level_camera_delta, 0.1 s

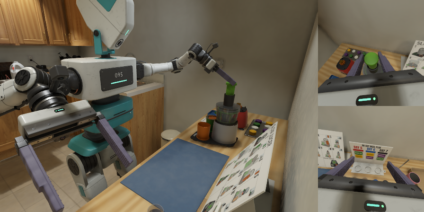R -110 228 254, 64 57 -51, -62 0 -78, 128. L 394 177 922, 78 60 -19, -23 -1 -97, 54. Base. Camera 531, 0 33 95, 100 -1 0

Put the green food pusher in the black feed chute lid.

R500500500 L499526500500500500495 B500500500
